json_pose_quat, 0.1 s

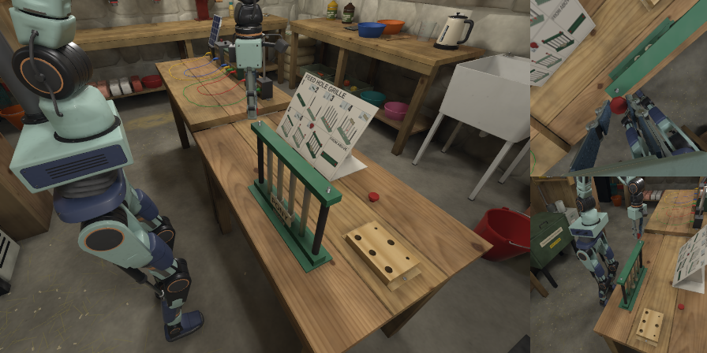R 442 -126 314, 0 0 -100, -52 -86 1, 34. Base. Camera 143 -716 621, 38 66 -65, 86 -51 -1
{"arm": {"position": [0.442, -0.126, 0.314], "rotation": [0.003, 0.963, -0.268, -0.001], "gripper": 0.034}, "base": [0.000, 0.000, 0.000]}

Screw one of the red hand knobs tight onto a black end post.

{"arm": {"position": [0.448, -0.130, 0.313], "gripper": 0.000}}
